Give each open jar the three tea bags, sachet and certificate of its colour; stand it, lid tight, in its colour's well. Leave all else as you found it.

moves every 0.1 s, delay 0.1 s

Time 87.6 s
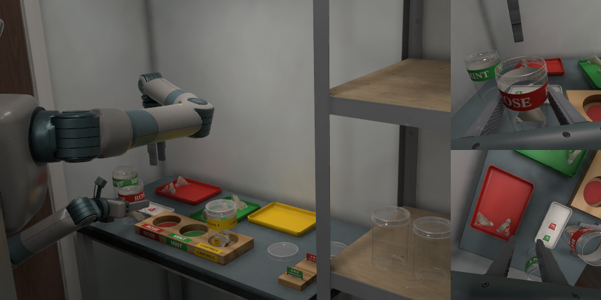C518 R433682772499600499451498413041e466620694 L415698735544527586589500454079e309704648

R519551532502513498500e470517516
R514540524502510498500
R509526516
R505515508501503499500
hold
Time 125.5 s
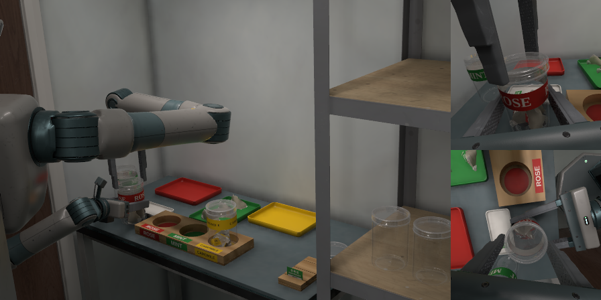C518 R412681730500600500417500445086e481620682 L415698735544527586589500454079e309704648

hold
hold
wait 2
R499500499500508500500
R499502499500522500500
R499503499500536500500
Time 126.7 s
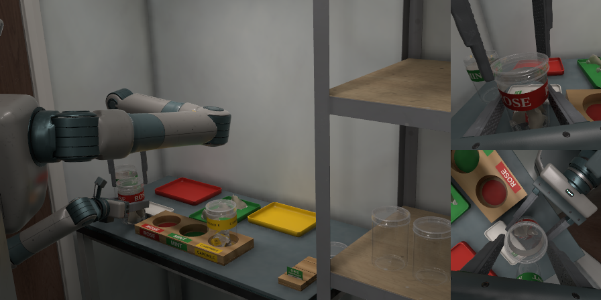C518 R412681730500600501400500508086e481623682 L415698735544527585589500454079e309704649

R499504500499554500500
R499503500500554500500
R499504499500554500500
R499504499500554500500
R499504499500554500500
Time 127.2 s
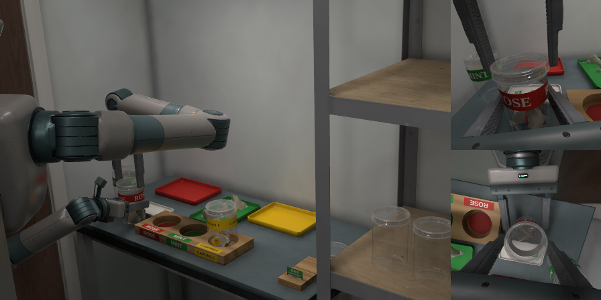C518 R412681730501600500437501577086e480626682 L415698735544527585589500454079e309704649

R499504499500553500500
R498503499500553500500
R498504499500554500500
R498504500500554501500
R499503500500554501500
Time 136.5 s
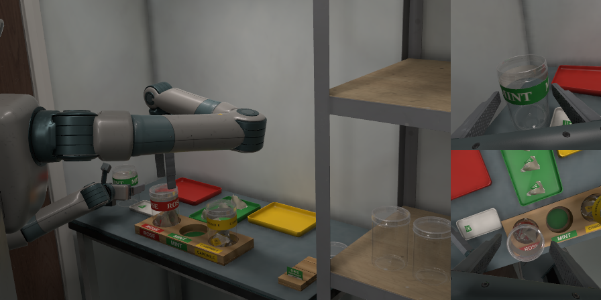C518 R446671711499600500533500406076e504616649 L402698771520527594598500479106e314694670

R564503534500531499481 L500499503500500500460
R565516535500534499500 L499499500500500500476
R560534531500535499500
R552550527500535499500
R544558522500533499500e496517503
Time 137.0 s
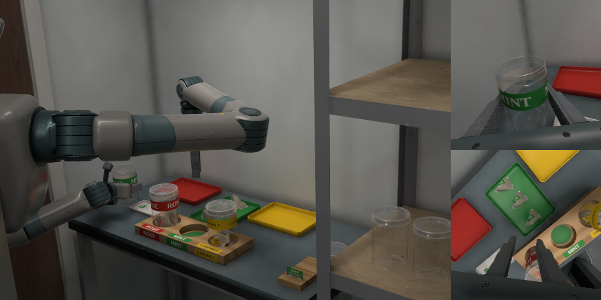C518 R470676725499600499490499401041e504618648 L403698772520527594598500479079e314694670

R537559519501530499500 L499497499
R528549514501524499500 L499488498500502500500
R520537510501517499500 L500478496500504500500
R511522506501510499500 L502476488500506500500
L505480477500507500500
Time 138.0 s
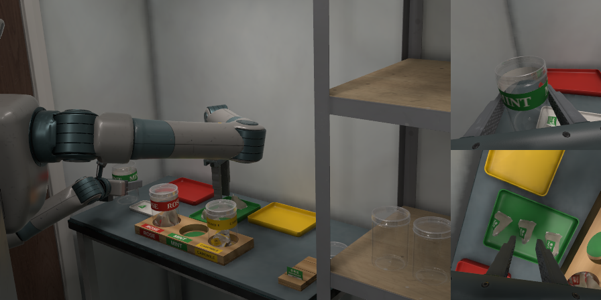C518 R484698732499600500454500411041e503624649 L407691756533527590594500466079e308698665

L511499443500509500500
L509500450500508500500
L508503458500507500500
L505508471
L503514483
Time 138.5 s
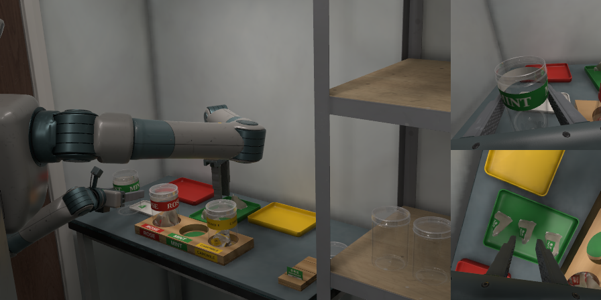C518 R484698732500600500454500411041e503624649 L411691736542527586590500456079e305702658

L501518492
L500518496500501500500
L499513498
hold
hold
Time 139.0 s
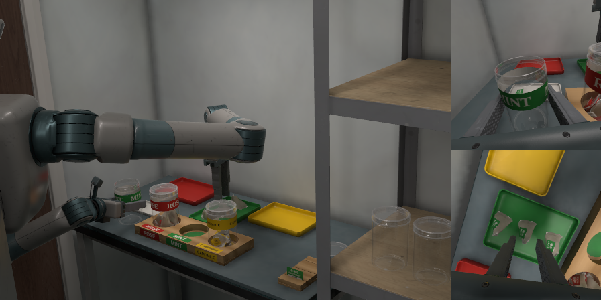C518 R484698732500600500454500411041e502624649 L412698733544527586589500454079e303703655

hold
hold
R500511499500501499500
R500523499
R500532498
R500531499500501500500
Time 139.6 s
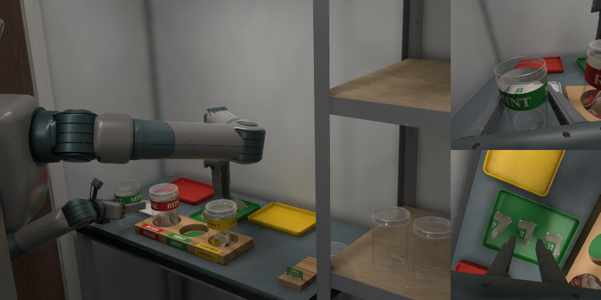C518 R484702732500600500453500412041e502626650 L412698733544527585589500454079e303703655

R500523498
R500513499501501500497
R500505499501501499496
R499502499500501499497
R499500499500500500500
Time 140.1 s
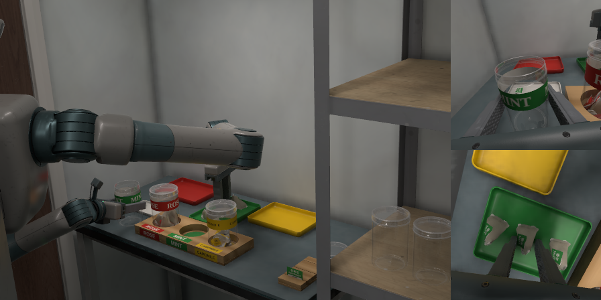C518 R485710732500600500452500412035e501629650 L412698733544528585589500454079e303703655

R499499499500500500497
hold
R499499500500500500497
hold
hold
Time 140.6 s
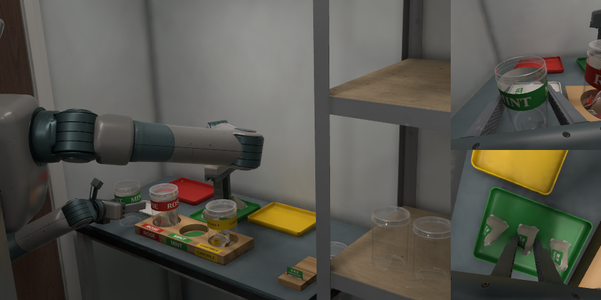C518 R485710732500600500452500412031e501629650 L412698733544527586589500454079e303703655

R498486499
R495471499500499500497
R485453499500497500496
R472441498500495500500
R456437497500492500500e500480510
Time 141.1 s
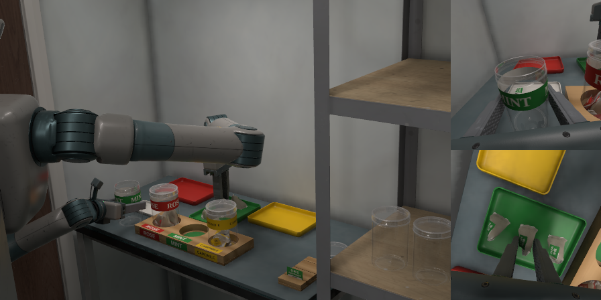C518 R483701732500600500453500411028e502625650 L412698733544528586589501454079e303703655

R444439496500490500500e497482515
R436443496500488500497e493484522
R431447496500488500496e488487529
R427454495499487500508e484490534
R422463495499487500508e479494539
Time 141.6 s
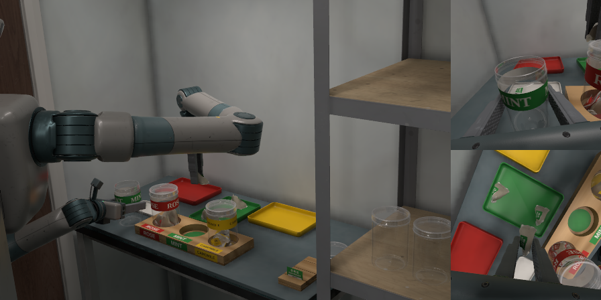C518 R460678731500600501467501406025e499619658 L412698733544527586589500454079e303703655

R418476495499487500500e474498543
R415487495500487500500
R414496495500487500508
R416502495500488501500
R427510496500490501500
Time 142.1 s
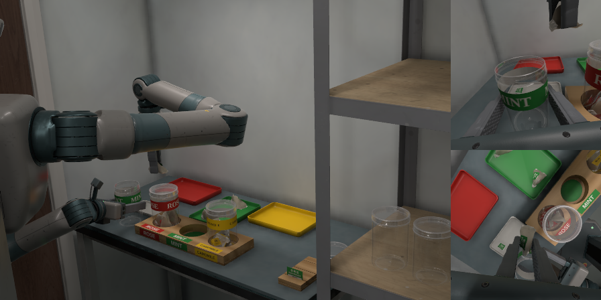C518 R427671729501600500484500401024e487620676 L412698733544528586589500454079e303703655

R441520496500492501500
R460532497 L499499499
R476541497500497500500
R488548498500498500508
R494553499
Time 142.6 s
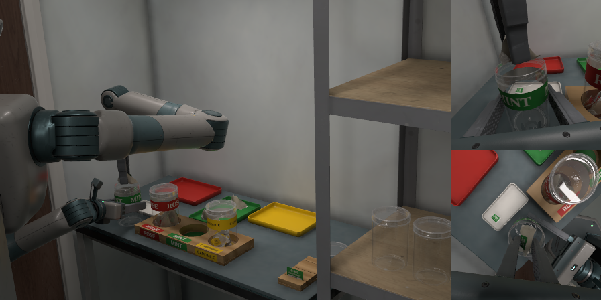C518 R408684728501600500493500400023e478629683 L412698733544527586589501454079e303703655

R498556499e497527492
R500555499e498525491
R503548499
R504537499
R504523498
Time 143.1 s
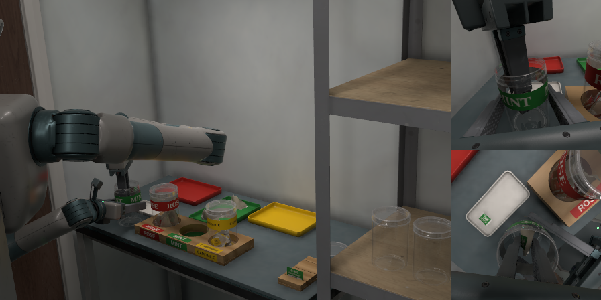C518 R408703728501600499494499400023e477638679 L412698733544527585589500454079e303703655

hold
hold
hold
hold
R499499500500500500510
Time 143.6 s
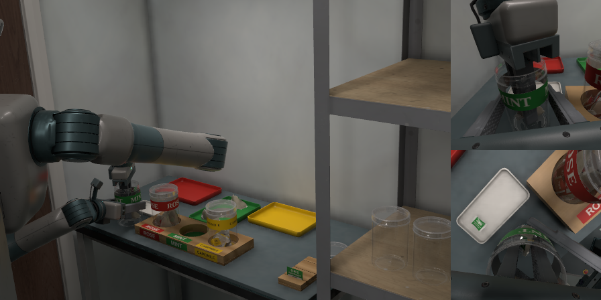C518 R409707728501600500494500400023e477640678 L412698733544527585589500454079e303703655

R499499500500500500509
hold
hold
R498497499
R499487499
R499473499
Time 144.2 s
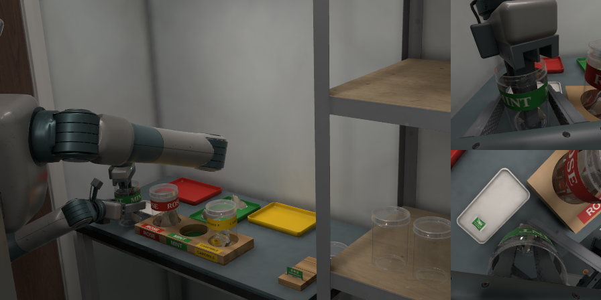C518 R409707728500600500494500400032e477639678 L412698733544527585589500454079e303703655

R499454499
R499439499
R502429498500501500500e505464510
R508427498500502500500e507462507
R521438496500505500500e514465497
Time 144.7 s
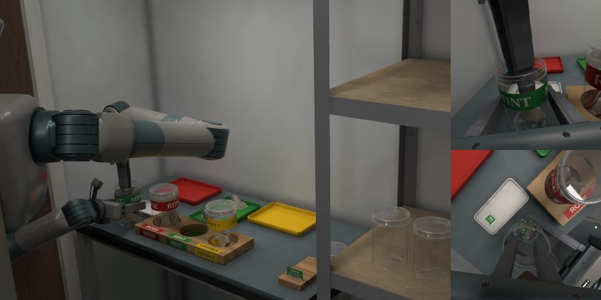C518 R410684728500600500493500400032e479628681 L412698733544527585589500454079e303703655

R535453494499509500509
R553470492499514500500
R566482490500517500500
R575491489500520500500
R579496488500520500500
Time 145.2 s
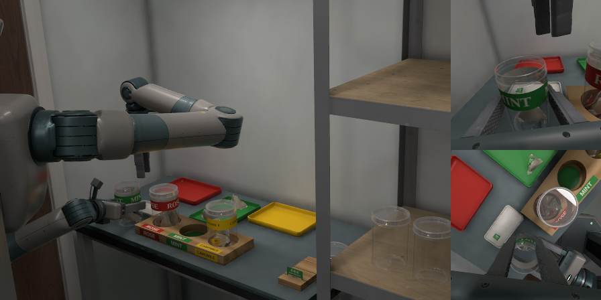C518 R431671726500600500475500403041e492620669 L412698733544527586589501454079e303703655

R580503489500521499500
R578511489500522499500
R569528490500523499500e522499456
R560543491500523499500
R548553493500521499500
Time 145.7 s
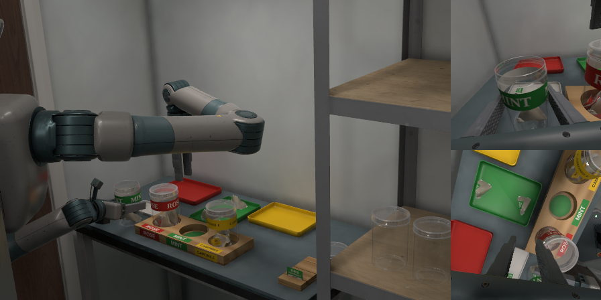C518 R462681722500600499444499417041e503619650 L412698733544527586589501454079e303703655

R538556494500519499500
R527548495500515499500
R518536496501510499500
R510521497501506500500
hold
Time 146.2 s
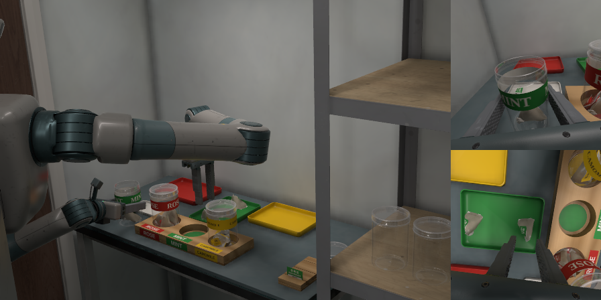C518 R472697721500600499431500428041e505624643 L412698733544528585589500454079e303703655

hold
hold
hold
R498512500500501499500
R498524500500502499500
R498532500
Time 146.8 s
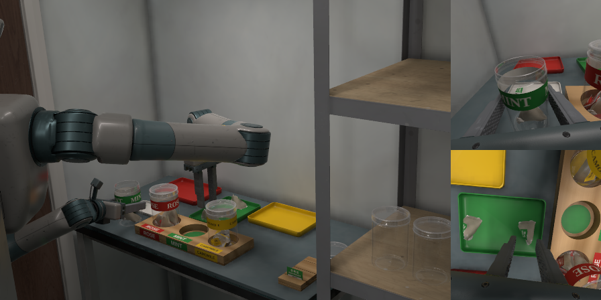C518 R472701721500600500430500429041e505625643 L412698733544527585589500454079e303703655

R499532500500502500500
R499523500500502500500
R499513499501501500497
R499505499
R499502499
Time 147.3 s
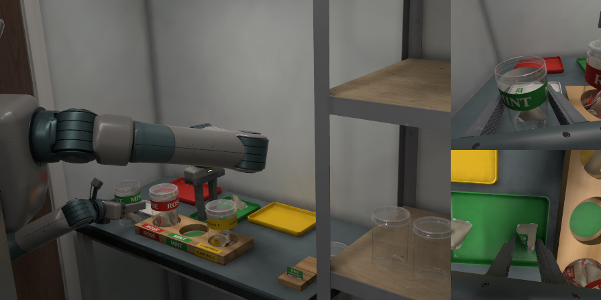C518 R472710721500600500429500430038e504629643 L412698733544528585589500454079e303703655

R499500499500500500497
hold
R499499499500500500497
hold
R499499500500500500497
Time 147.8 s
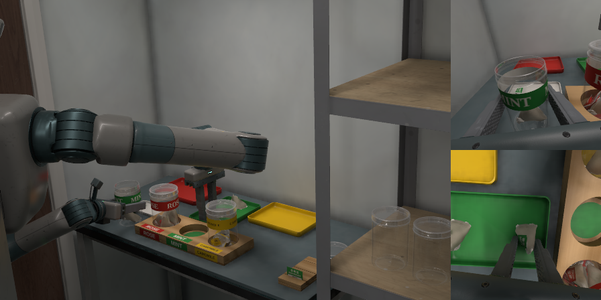C518 R472710721500600500429500430032e504629643 L412698733544527585589500454079e303703655

hold
hold
hold
R498487499500500500497
R497473499500499500496
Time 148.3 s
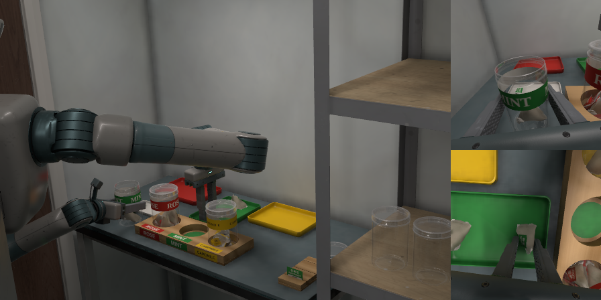C518 R472710721500600500429500430029e504629643 L412698733544527585589500454079e303703655

R493453500500497500508e503482504
R487440500500493500508e503478506
R477431501500488500500e500478513
R467429502500483500500e497479519
R454435504500479499508
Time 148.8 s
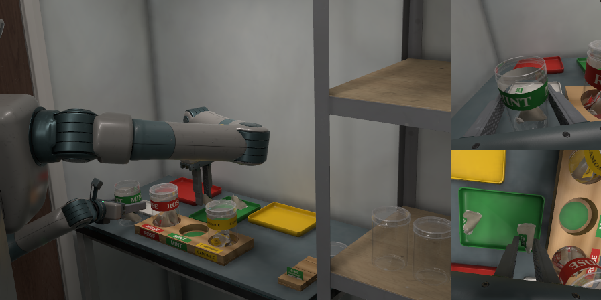C518 R468690722500600500435500424027e505621646 L412698733544527586589500454079e303703655

R443445505499477500500
R432461507499477500500
R425476508499477500508
R420488508500477500500
R419495508500478500500
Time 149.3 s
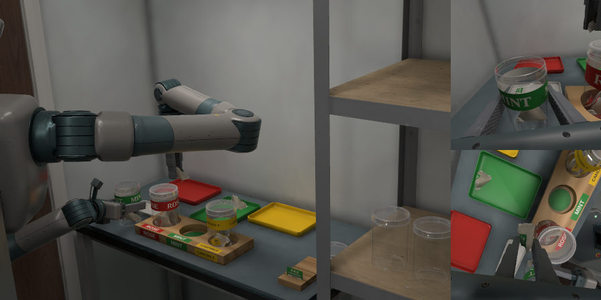C518 R443673724501600500461500408025e496620663 L412698733544527585589500454079e303703655

R420499507500479500500e461507552
R424503507500480500508e459508549
R436512506500483500500e464510539
R450522504500487501500
R468532502500492501500
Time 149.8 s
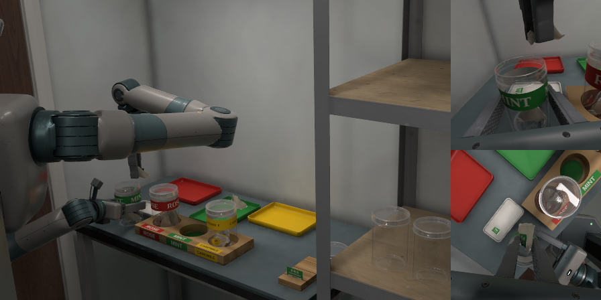C518 R414674727501600500488500401024e481623681 L412698733544527585589500454079e303703655

R482539501501496501508
R492545500501498500500
R497549499
R501544499500500500508
R503534499
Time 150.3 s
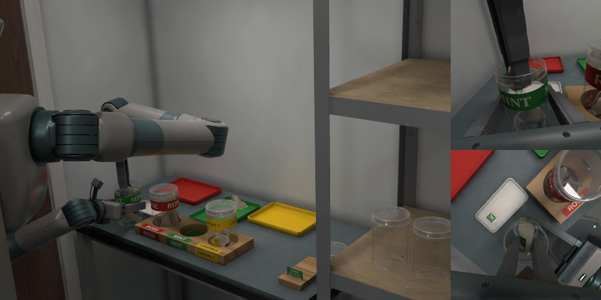C518 R408693728500600500493500400023e478633681 L412698733544528586589501454079e303703655

R503521499
hold
R500503499
hold
hold
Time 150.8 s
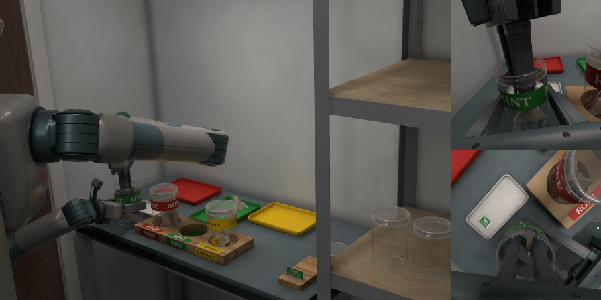C518 R409699728500600500493500400022e478636679 L412698733544527586589500454079e303703655

hold
R499499499500500500511
hold
hold
hold
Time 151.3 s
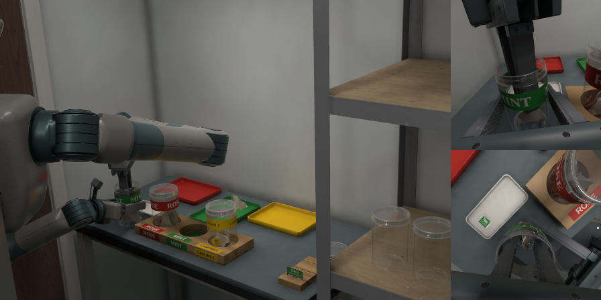C518 R409699727500600500493500400033e478636679 L412698733544527585589500454079e303703655

R499497499
R499487499
R499473499e502485505
R500454500e504475507
R503441500
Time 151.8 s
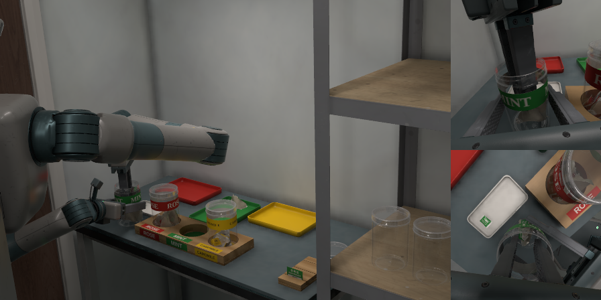C518 R409692727500600500493500400033e479632680 L412698733544527586589500454079e303703655

R514441502500503500500
R529450504500506500500
R548468508500510500500
R563486511500513500504
R573501513500515499500
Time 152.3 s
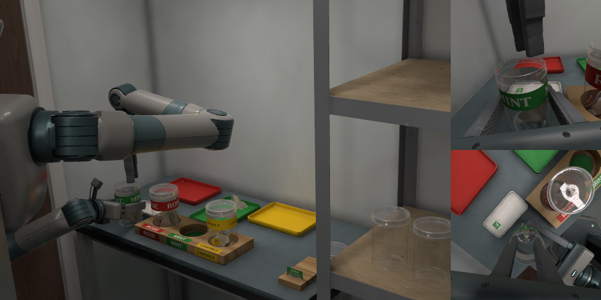C518 R420675730500600500486500401033e486623676 L412698733544527585589500454079e303703655

R577512514500516499500
R577519514500517499500e523499468
R577524513500517499500e520500470
R577526513500517499500
R577527513501517499500
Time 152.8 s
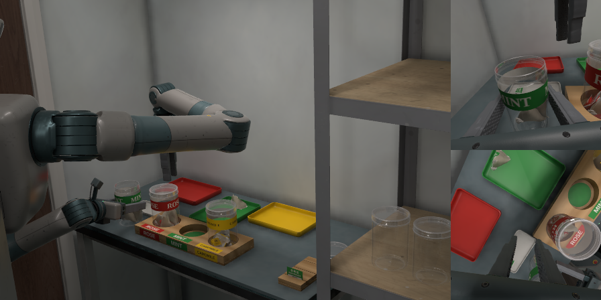C518 R453682737500600499462499407037e495622664 L412698733544528585589500454079e303703655

R577528513501517499500
R576528513501517499500
R573527512501516499500
R566524511501514499500
R553519509501511499500
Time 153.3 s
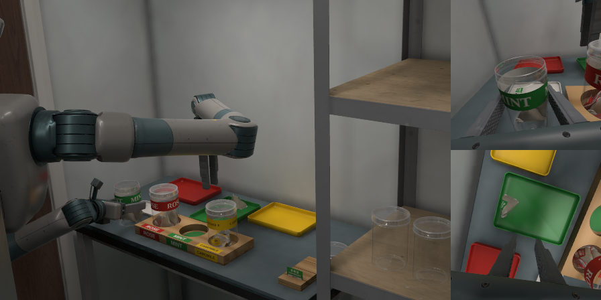C518 R481693742500600499444499417037e498625659 L412698733544528585589501454079e303703655

R538513507501508499500e497502505
R522508504501505499500e498499505
Re499498504
hold
hold
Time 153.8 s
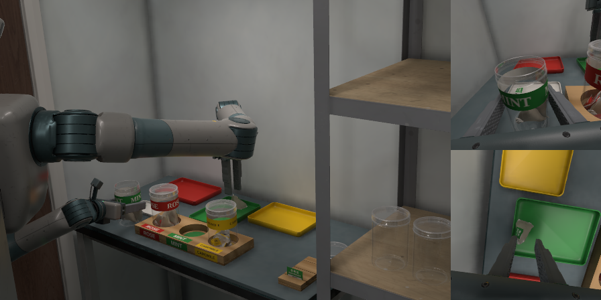C518 R494698744500600500436500423037e497625659 L412698733544527585589500454079e303703655

hold
hold
R497511501500499500500
R496523501500497500500
R495532501
R497531500
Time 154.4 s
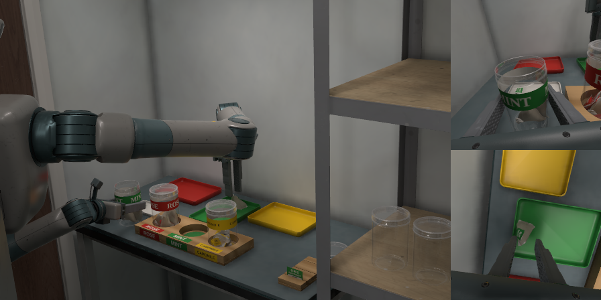C518 R493703745500600500438500422037e496627660 L412698733544528585589500454079e303703655

R498523499
R499513499500500500497
R498507499500500500496
R499502499500500500497
hold
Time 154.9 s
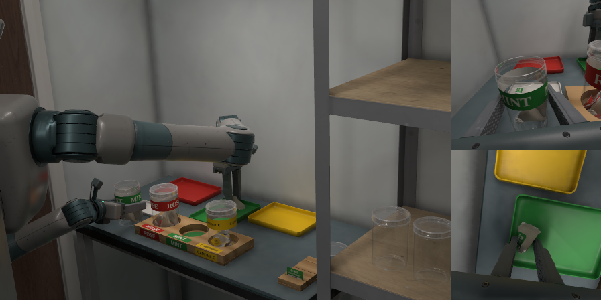C518 R493710745500600500438500421032e495630661 L412698733544527585589500454079e303703655

hold
R498487499500499500497
R495474499500499500496
R483456497500497500508
R468447493500494500508
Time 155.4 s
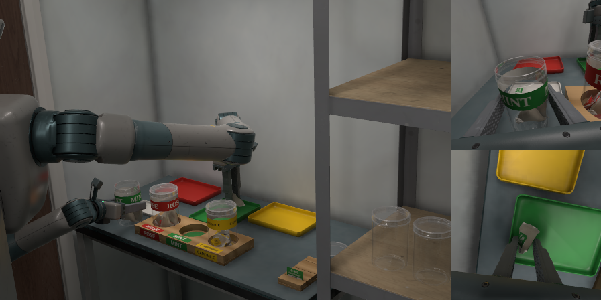C518 R490702745500600500440500420029e496628660 L412698733544528585589501454079e303703655

R451447490500490500500
R439451487500487500500e502485503
R430457485499485500508e499486507
R426459484499484500500
R424461484499484501500
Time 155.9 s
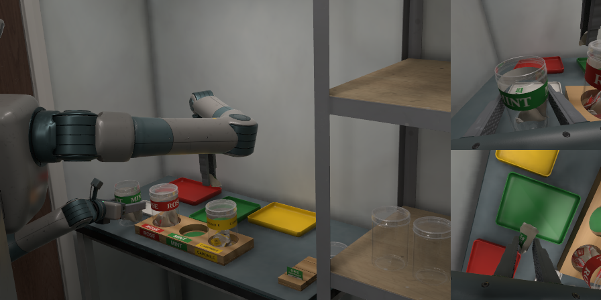C518 R469685740501600501453501412027e497622660 L412698733544527586589500454079e303703655

R424461484499484501508
R423464484499484501500
R421468484499484501500
R419475484499484500508
R418483483499484500500e472499537
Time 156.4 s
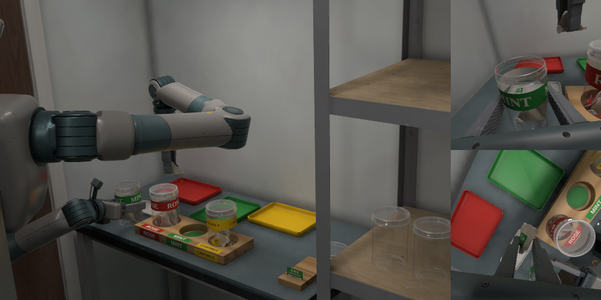C518 R438671734501600500474500403026e491620670 L412698733544527586589500454079e303703655

R421493483500485500500e470502536
R427503485500486501500
R441515487500489501508
R456527490500492501500
R474537493
